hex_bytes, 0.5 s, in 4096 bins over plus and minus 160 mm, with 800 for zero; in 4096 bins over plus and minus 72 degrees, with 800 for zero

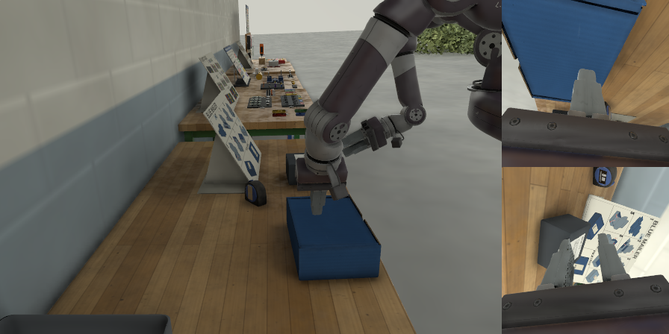R 283 374 1178, -90 43 -1, -38 -81 -44, 34. L 127 371 762, -1 93 38, -100 0 -1, 0. Base. Camera 505, -1 34 94, 100 4 0

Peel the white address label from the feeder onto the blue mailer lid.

4A660669683C7F3AB79A58078097F2800800800FFE800800800
